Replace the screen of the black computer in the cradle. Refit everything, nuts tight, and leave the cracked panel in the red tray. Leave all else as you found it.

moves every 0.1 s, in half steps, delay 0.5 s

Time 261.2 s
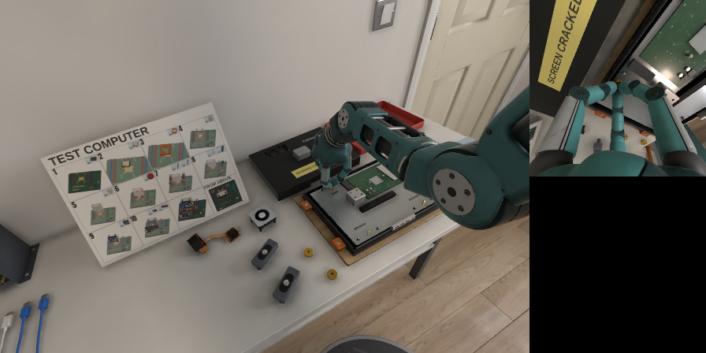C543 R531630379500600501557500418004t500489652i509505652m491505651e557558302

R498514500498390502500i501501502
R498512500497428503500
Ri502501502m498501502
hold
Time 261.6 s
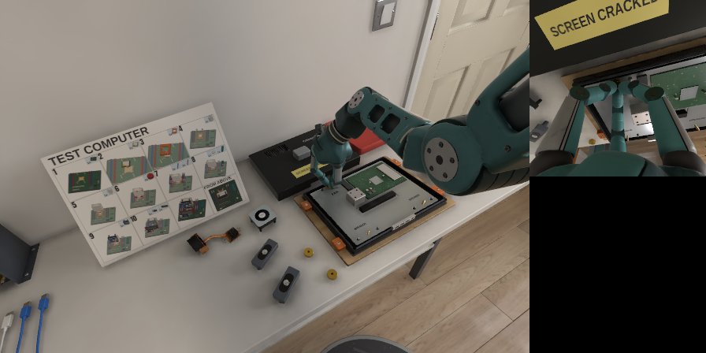C543 R531630379501600501597499478004t500489652i509505652m491505652e557555313

R498514498500498502500m498501502
Ri503502502
hold
R498512500i504502502
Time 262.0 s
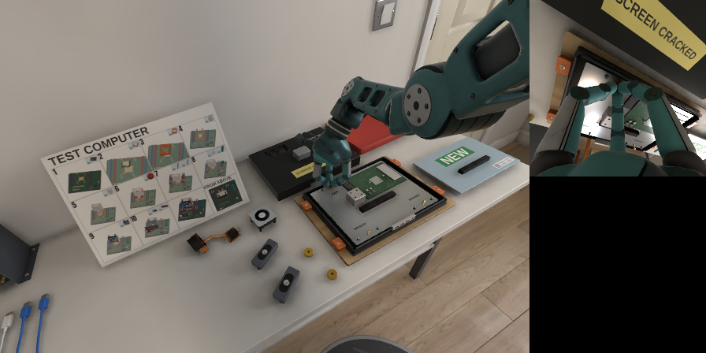C543 R531630379501600501590499544004t500489652i508505652m491505652e555546328

R498502500
R498492500500506500500
R498490500500544500500i504502502
R498494498500588502500i501500500
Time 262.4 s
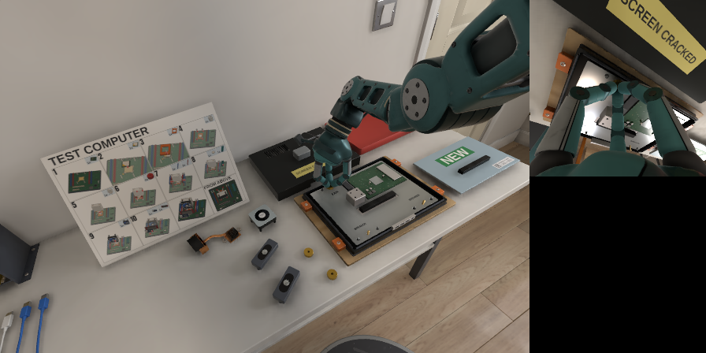C543 R531630379500600501587499549004t500489652i508505652m491505652e555545329

R501498494500610502500i498499499m501500499
R501498496502614500500
R498498500502614500500
R498500500502614500500
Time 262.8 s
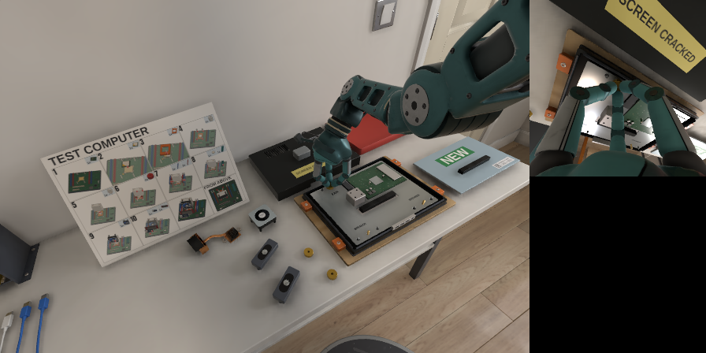C543 R531629379501600500588499547006t500489652i511506653m490506653e555546327

R498502500500604500500
R498502500500596500500
R498504500502574500500
R498516500502538500500
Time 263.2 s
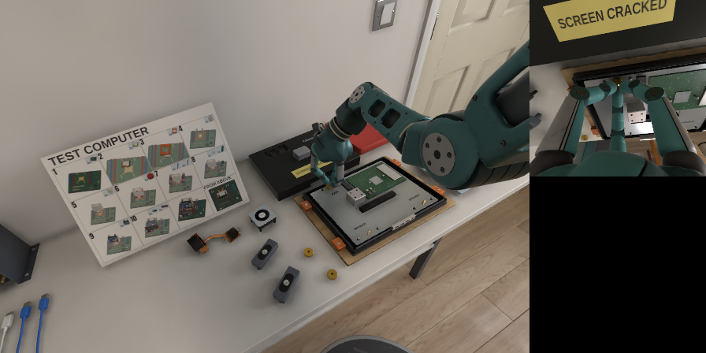C543 R531628379501600500595499468006t500489652i510506653m490506653e558555312

R500522498500496500500
R500514500500454500500
R498514500498426500500
R498514500498408502500
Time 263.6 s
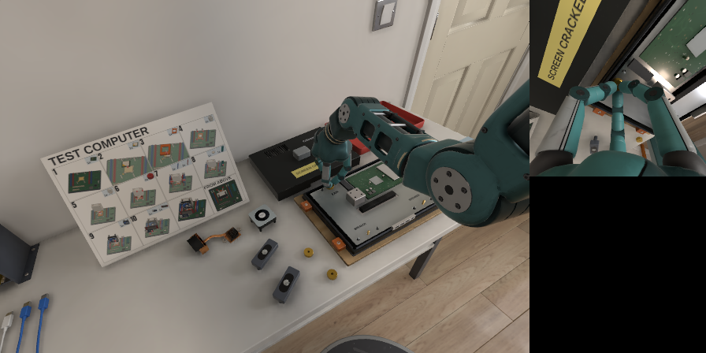C543 R531629379501600499549499413006t500489652i510506653m490506653e557558302

R498512500498396502500
R498512500498388502500m501499499
R498512500498384502500i502501502
R498512500498382502500
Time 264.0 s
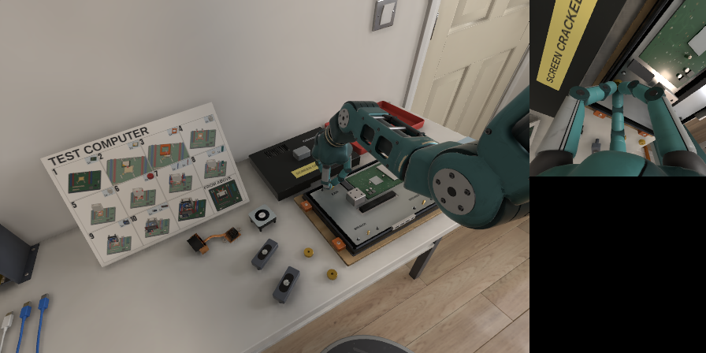C543 R531630379501600501553500415005t500489652i509505652m490506653e556558302

R498512500498382502500
R496504499497412503500m502499499
R496492499497456503500i503502503
R496488499498516502500
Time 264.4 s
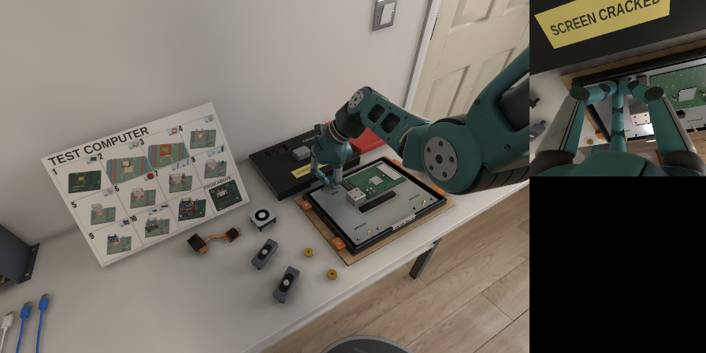C543 R531630379502600501598499480005t500489652i508505651m490506653e557555311

R498490500500570500500m503498499
R501496494500602500500i500500499m500500501
R501498494500614502500i499499499m499500501
R498500498500616502500
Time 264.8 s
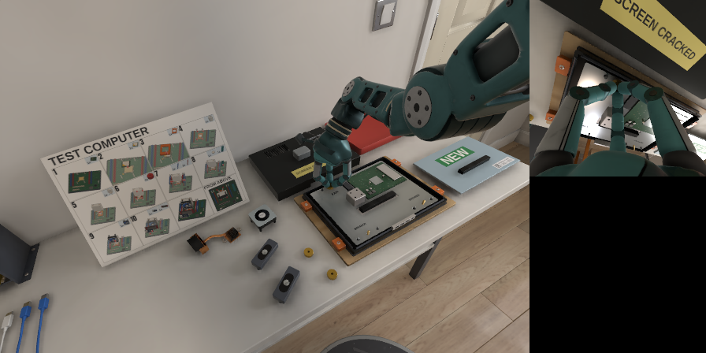C543 R531630379501600501590499544005t500489652i508505651m490506653e556547326

R498502500500616500500
R498500502502608500500
R498500500502598500500
R498502500502586500500
